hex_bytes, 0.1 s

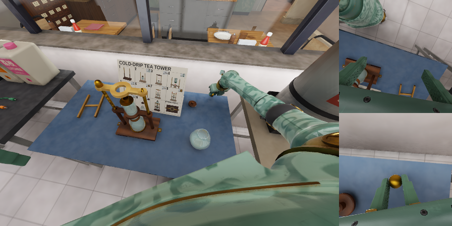R 302 577 558, -6 92 38, 99 0 14, 25. L -387 263 59, -1 100 1, -100 -1 7, 110. Base. Camera 636, 0 83 56, 100 0 0

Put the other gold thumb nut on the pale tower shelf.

82175F70984080575BFFF800800800800800800000800800800
